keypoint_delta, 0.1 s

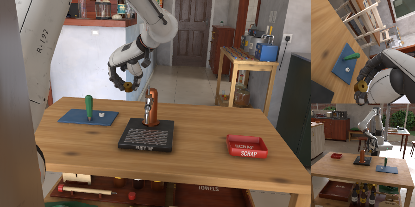R -95 272 939, 8 87 48, -96 -6 28, 25, tips 21 43 176, 33 88 177, 8 90 178, -15 61 79, -31 59 72. Camera 443, 1 34 94, 100 -3 0

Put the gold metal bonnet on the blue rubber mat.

R473531534485503500515502496t502528491i497486495m500486494r499501500l501500500
